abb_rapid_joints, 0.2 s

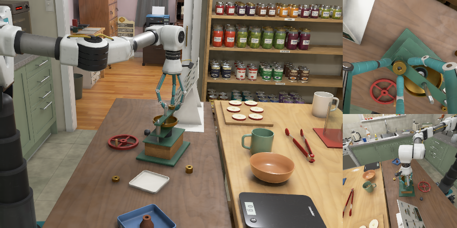R joints 81 9 -80 66 78 -94 160, 688 9 179, 0 0 -100, -24 -97 0, 37, tips 0 -26 199, 22 12 199, -21 13 199. Torso joints 475. Base. Camera 564 -1395 700, 8 93 -37, 100 -8 3
MoveAbsJ [81.2,8.7,-79.6,66.0,77.9,-94.3,159.7], vmax, fine, tool0;
g_MoveTo 37.5;
Set_thumb [0.0,-25.7,199.0];
Set_index [22.2,11.7,199.2];
Set_middle [-21.0,12.8,198.9];
Set_torso [475.3];
Set_base [0.0,0.0,0.0];

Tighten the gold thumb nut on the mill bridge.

MoveAbsJ [82.1,9.1,-81.1,66.1,79.5,-93.4,131.3], vmax, fine, tool0;
g_MoveTo 37.7;
Set_thumb [0.0,-25.8,199.0];
Set_index [22.3,11.5,199.1];
Set_middle [-21.4,12.9,198.8];
Set_base [0.1,0.0,0.0];
